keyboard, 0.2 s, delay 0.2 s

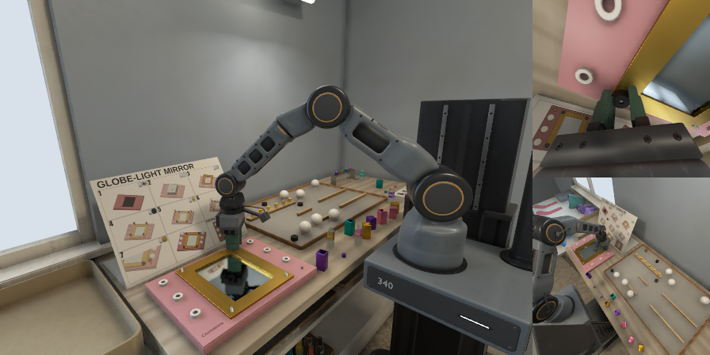R -110 404 773, -1 100 -1, -12 -1 -99, 24. Base. Camera 450, -1 25 97, 100 3 0

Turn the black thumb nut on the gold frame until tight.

> z15
